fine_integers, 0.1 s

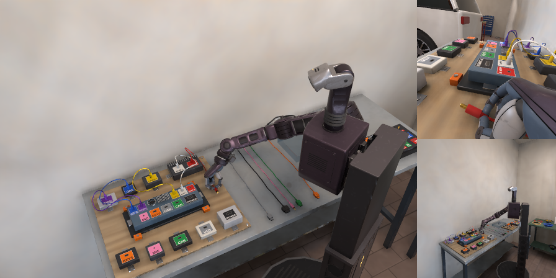R 473 120 25, -45 31 -84, 56 83 1, 0, tips 14 30 91, 17 45 92, 6 37 55, -8 33 49, -18 34 44. Base. Camera -308 954 1311, 52 -55 -65, -75 -65 -6
47257,11984,2467,-7525,-24698,-2340,0,1443,3024,9051,1658,4450,9192,561,3715,5455,-828,3346,4925,-1818,3433,4414,0,0,0

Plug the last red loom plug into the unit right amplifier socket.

47471,12204,5644,-7351,-25756,-2334,0,1481,3545,8816,1758,3850,8792,561,3815,5255,-829,3449,4767,-1815,3519,4236,2,-1,0
